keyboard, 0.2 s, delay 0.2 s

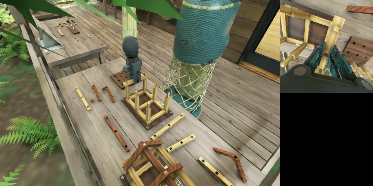R -26 580 732, 10 99 6, -58 0 81, 19. Base. Camera 743, 0 69 72, 100 0 0

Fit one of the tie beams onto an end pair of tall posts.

> a1 r8 s1 i1 l2 x9
